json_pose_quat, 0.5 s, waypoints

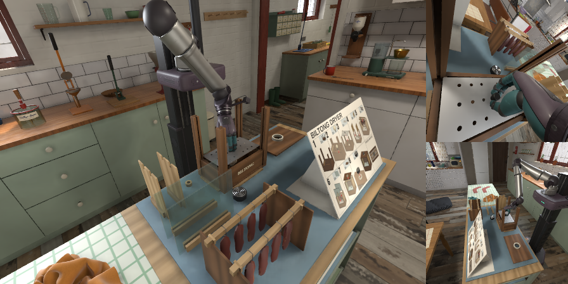R 424 -85 129, 2 0 -100, 80 -60 2, 11, tips 15 33 124, 24 59 126, 7 59 125, -10 43 57, -21 41 52. Base. Camera 956 -596 597, -68 53 -51, 65 76 -8
{"arm": {"position": [0.424, -0.085, 0.129], "rotation": [0.005, 0.893, 0.449, 0.010], "gripper": 0.011, "thumb": [0.015, 0.033, 0.124], "index": [0.024, 0.059, 0.126], "middle": [0.007, 0.059, 0.125], "ring": [-0.010, 0.043, 0.057], "little": [-0.021, 0.041, 0.052]}, "base": [0.000, 0.000, 0.000]}

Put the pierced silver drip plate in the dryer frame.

{"arm": {"position": [0.426, -0.085, 0.115], "rotation": [-0.004, 0.895, 0.446, 0.000], "gripper": 0.000, "thumb": [0.018, 0.048, 0.119], "index": [0.022, 0.050, 0.123], "middle": [0.006, 0.054, 0.123], "ring": [-0.011, 0.043, 0.056], "little": [-0.022, 0.042, 0.051]}}
